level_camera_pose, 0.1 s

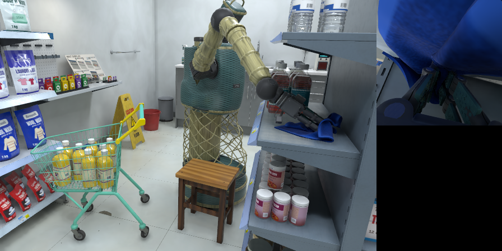R 492 276 947, 79 50 -37, 42 1 91, 12. Base. Camera 1195, 1 29 96, 100 -2 0
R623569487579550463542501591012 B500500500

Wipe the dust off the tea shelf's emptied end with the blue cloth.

R628569500583550475528500596007
